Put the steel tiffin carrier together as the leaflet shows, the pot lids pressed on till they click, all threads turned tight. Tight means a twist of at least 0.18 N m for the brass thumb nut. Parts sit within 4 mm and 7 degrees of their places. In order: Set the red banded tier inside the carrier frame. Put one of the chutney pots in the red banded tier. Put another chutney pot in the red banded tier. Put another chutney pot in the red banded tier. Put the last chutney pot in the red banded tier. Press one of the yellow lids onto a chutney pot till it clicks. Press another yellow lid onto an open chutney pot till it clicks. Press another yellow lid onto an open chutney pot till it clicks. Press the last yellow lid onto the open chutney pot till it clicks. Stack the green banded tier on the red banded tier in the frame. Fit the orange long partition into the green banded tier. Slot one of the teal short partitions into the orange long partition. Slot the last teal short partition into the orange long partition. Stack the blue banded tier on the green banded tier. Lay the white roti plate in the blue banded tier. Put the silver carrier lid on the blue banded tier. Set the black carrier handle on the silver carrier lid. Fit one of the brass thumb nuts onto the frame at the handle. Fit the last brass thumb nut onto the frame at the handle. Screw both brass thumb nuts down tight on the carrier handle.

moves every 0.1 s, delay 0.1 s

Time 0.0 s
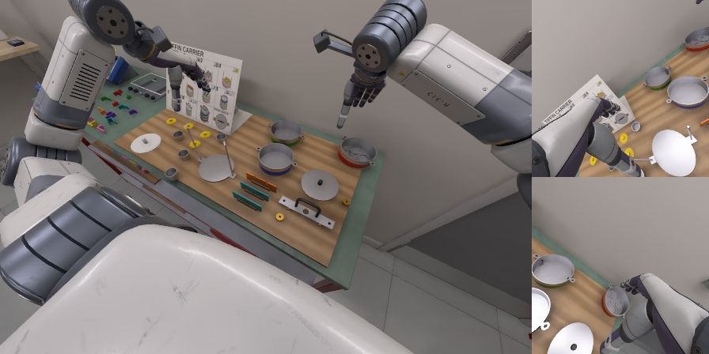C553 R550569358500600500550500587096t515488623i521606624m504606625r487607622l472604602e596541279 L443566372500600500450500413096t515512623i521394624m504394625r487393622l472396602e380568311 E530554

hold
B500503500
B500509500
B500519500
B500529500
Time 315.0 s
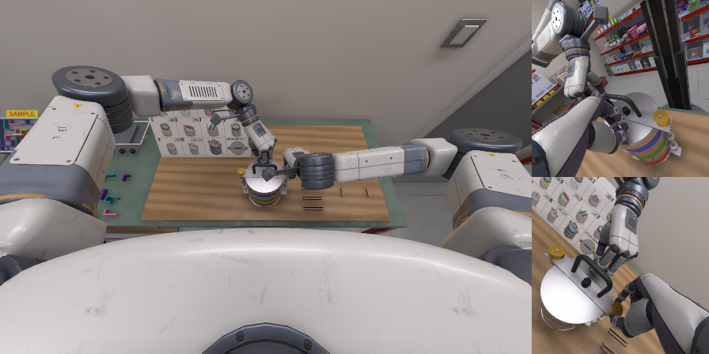C562 R515629324499600500487499599010t517529625i515561625m507545562r490543556l478542551e602575305 L491631336501598479430516569000t516453620i523446624m505449621r490457556l478459551e416557323 E500563

R499501503499507500500t507523492i503482493
R499501503500507500500
R499501503500506500500
R499501503500506500500t504523492
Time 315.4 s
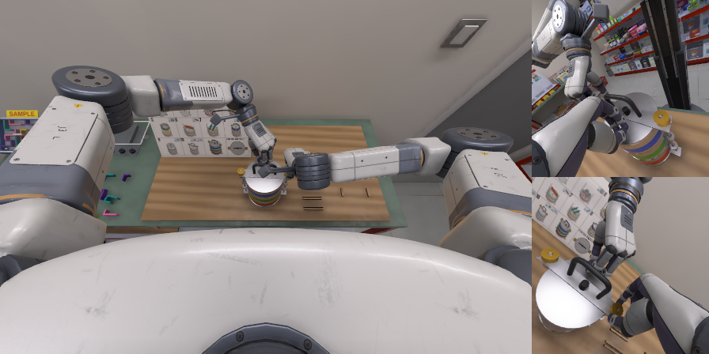C562 R515629324499600500495500600010t520529625i515561625m507545562r490543556l478542551e599576307 L491631336501598479429516569000t516453620i523446624m505449621r490457556l478459551e416557323 E500563

R499501503500506500500
R500501504500506500500
R500501504500506500500
R500501504499506500500
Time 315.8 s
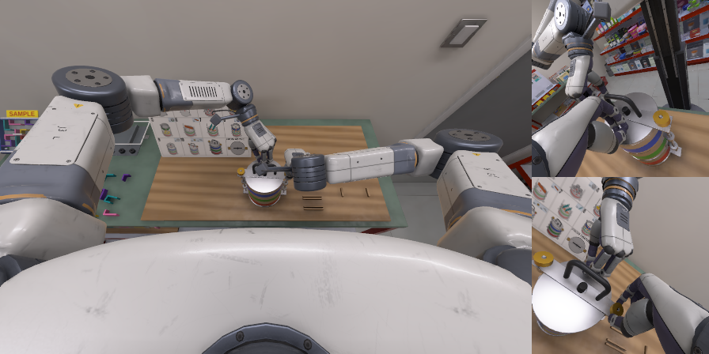C562 R515629324499600500503500600010t519529625i515562625m507545562r490543556l478542551e597578307 L491631336501598479429516569000t516453620i523446624m505449621r490457556l478459551e416557323 E500563

R500501503499505500500
R500501503500499500500
Rt504523492i503481493
hold
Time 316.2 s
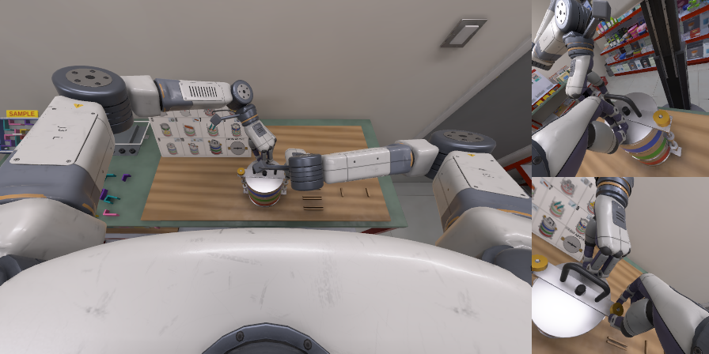C562 R515629324499600500507500600010t518529625i515562625m507545562r490543556l478542551e597578307 L491631336501598479429516569000t516453620i523446624m505449621r490457556l478459551e416557323 E500563

hold
hold
Rt503528490i504476490m500500501
Rt504541480i508463480r500500501
R500501503500504500500t505546475i510459475
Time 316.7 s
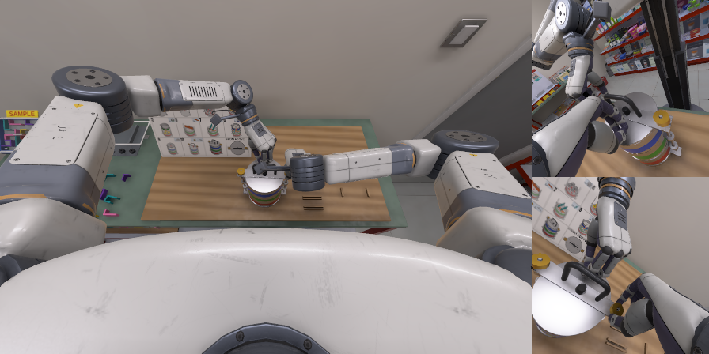C562 R515629324499600501505500600009t518529624i515562625m507545563r490543556l478542551e597578307 L491631336501598479429516569000t516453620i523446624m505449621r490457556l478459551e416557323 E500563

R500501503500507500500t505546474i510458474
R500501503499509500500r500500499
R500501503499509500500i510457473
R500501504500509500500
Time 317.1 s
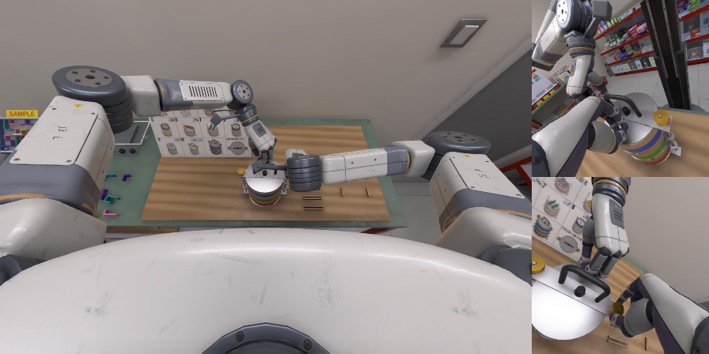C562 R515629324499600500514500599008t517531624i515563625m507545563r490543556l478542551e595580308 L491631336502598479429516569000t516453620i523446624m505449621r490457556l478459551e416557323 E500563

R500501504500509500500
R500501503500509500500
R500501503499509500500
R500501503499509500500
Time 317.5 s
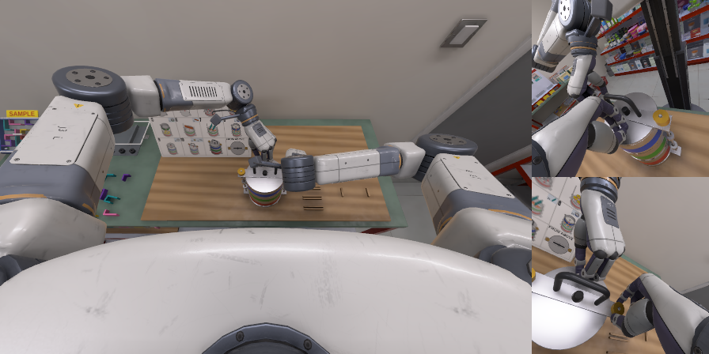C562 R514629324499600501524499597008t515532624i515563625m507545563r490543556l478542551e592582308 L491631336502598479429516569000t516453620i523446624m505449621r490457556l478459551e416557323 E500563

R501501503499509500500t509543476i510455472m500500499e492503503
hold
hold
hold
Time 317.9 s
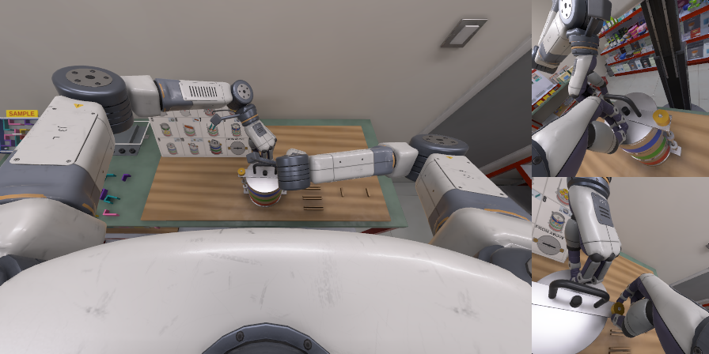C562 R515629324499600501533500594008t514531624i516563625m507545562r490543556l478542551e590583309 L491631336502598479429516569000t516453620i523446624m505449621r490457556l478459551e416557323 E500563

R501501503499502499500t505524491i504474490
R501500503499504498500t499500500i500499500
R500500502499504499500t499498500i498503500
R499501502499503500500t499497499i497504499
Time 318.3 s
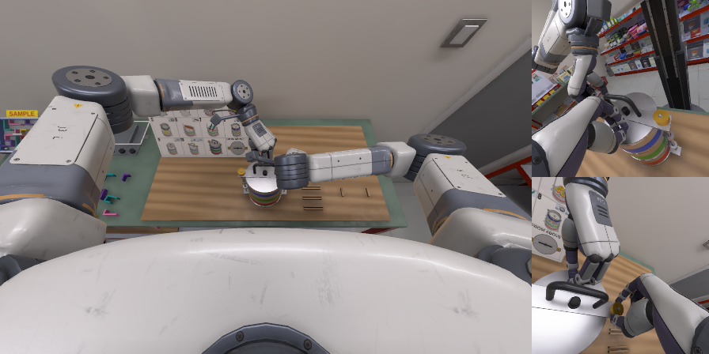C562 R515629324500600500536500593011t514529624i517564626m507545562r490543556l478542551e589584309 L491631336502598479429516569000t516453620i523446624m505449621r490457556l478459551e416557323 E500563

R500501502499503500500t500490499i499509499m500499503r500499502l500499501
R500501503500500500500t501491500i500510500m500499506r500497503l501497503
R500501503500484500500t501495500i500504500m500500507r500498506l501498505
R500502503500466500500t501500500m500500506r500499504e532476494
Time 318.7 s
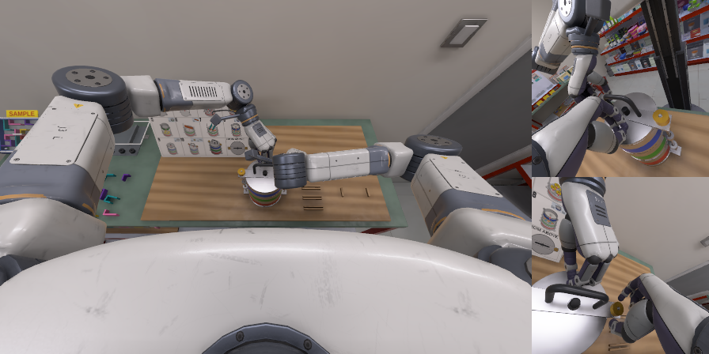C562 R515629324500600500532500595024t514520624i515574625m507544568r490540560l479539554e589583309 L491631336502598479429516569000t516453620i523446624m505449621r490457556l478459551e416557323 E500563

R501501503500454500500m500500505l500500502
R501501503500451500500t500501501m499499504r500500502l500500503
R500501502499450500500t500500501e542466481
R499501502499450500500r500500502l500500503
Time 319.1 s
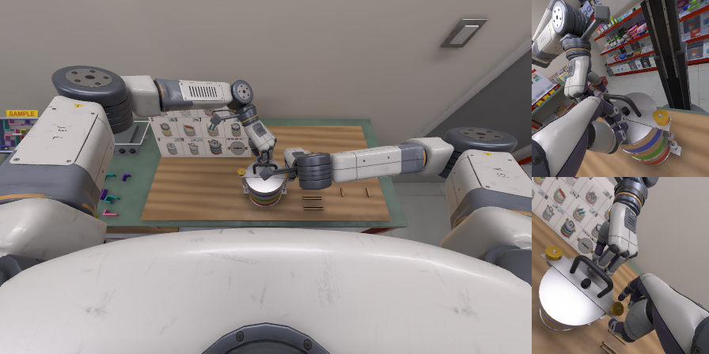C562 R515629324501600500471500596022t515521624i515573625m506543573r490540563l478539558e605572304 L491631336501598479429516569000t516453620i523446624m505449621r490457556l478459551e416557323 E500563

R500501503499450501500m500500501r500500502
R500501503500453501500r500500502e521467489
R500500504500469501500r500500502
R500500504500486501500
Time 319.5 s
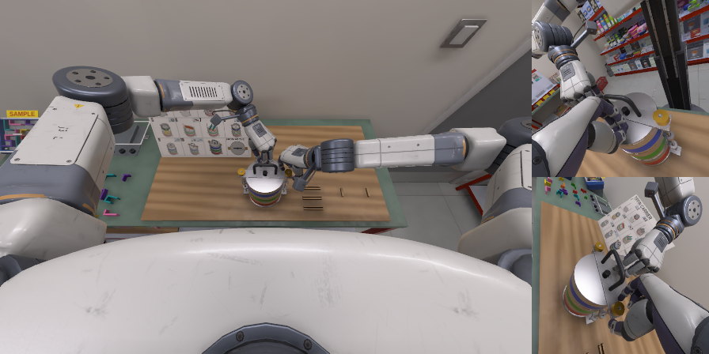C562 R515629324501600501423500564022t515521625i515573625m506543574r490540565l478539559e613560300 L491631336501598479429516569000t516453620i523446624m505449621r490457556l478459551e416557323 E500563

hold
hold
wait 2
R499502503499500501500t500505500i499496500
R499502504498500501500
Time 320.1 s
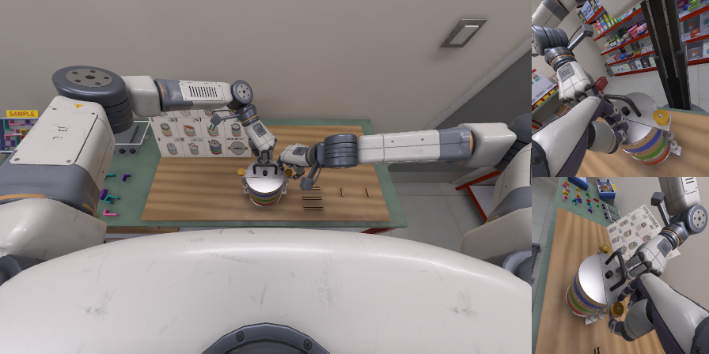C562 R515629324500600501421500562022t515521625i515573625m506543574r490540566l478539559e614559300 L491631336502598479429516569000t516453620i523446624m505449621r490457556l478459551e416557323 E500563

Rt500505500i500496500
Rt500505500i500496500
Rt500505500i500496500
Rt500500499i500496500
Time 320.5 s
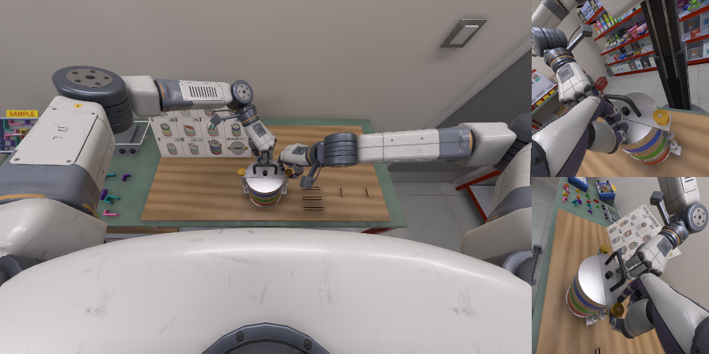C562 R515629324500600499421500562014t515527625i515568625m506543574r490540566l478539559e614559300 L491631336502598479429516569000t516453620i523446624m505449621r490457556l478459551e416557323 E500563

Rt500499499i500496500
Rt500499500i500498500
Rt501509498i501493498m500500499r500500499l501500499
Rt502517496i502486496m500500497r500500497l501500497
Rt502523493i503480493
